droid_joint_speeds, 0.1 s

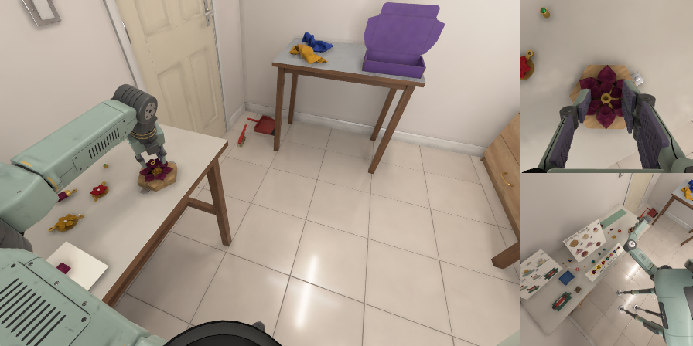R joints -48 97 90 89 102 79 -59, 875 65 80, 36 12 -92, 30 -96 0, 42. Torso joints 615. Base. Camera 231 -32 568, 66 -28 -70, -39 -92 0

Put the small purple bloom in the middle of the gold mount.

[0.01, -0.02, 0.01, -0.02, 0.01, -0.01, 0.01, 0.67, 0.000, 0.000, 0.000, 0.00]
